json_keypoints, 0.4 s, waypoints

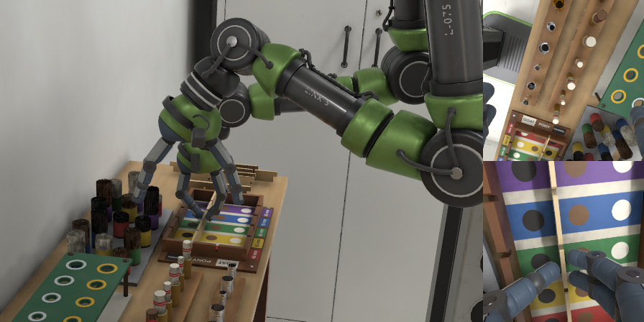R 392 -174 39, -12 0 -99, -99 2 12, 7, tips 0 -12 145, 12 12 147, -12 12 147. L 360 161 223, 0 0 -100, 96 26 0, 126, tips 0 75 145, 12 -74 147, -12 -74 147. Base. Camera 160 1187 675, 11 -93 -36, -99 -14 5
{"right": {"points": [406.2, -174.5, 158.2, 405.7, -174.3, 37.5, 378.9, -173.6, 40.6], "thumb": [0.0, -12.4, 144.6], "index": [11.5, 11.8, 146.6], "middle": [-11.5, 11.8, 146.6]}, "left": {"points": [360.8, 161.3, 342.6, 430.7, 180.5, 222.3, 289.7, 142.1, 223.0], "thumb": [0.0, 75.2, 145.4], "index": [11.5, -74.1, 146.5], "middle": [-11.5, -74.1, 146.5]}, "base": [0.0, 0.0, 0.000]}

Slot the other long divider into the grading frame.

{"right": {"points": [400.1, -266.9, 172.8, 401.3, -268.3, 51.9, 376.0, -253.7, 55.1], "thumb": [0.0, -13.9, 145.6], "index": [11.5, 12.4, 146.5], "middle": [-11.5, 12.5, 146.5]}, "left": {"points": [360.6, 161.2, 342.6, 430.6, 180.5, 222.4, 289.6, 142.1, 222.9]}}
